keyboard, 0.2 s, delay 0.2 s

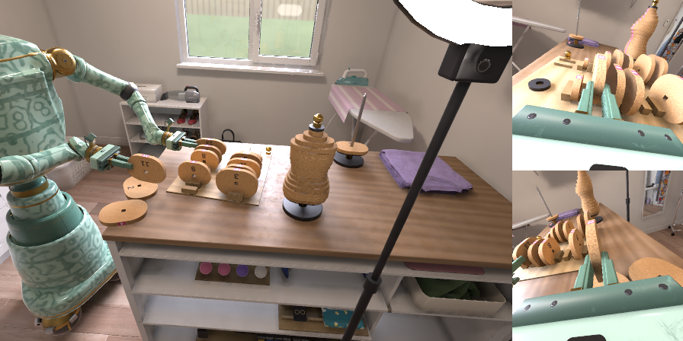R -436 518 831, 97 18 -15, -15 0 -99, 15. L -254 562 1098, 98 7 -19, -19 -1 -98, 15. Base. Camera 1443, 2 53 85, 100 -5 0

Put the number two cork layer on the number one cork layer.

R> x15 L> f9 x15
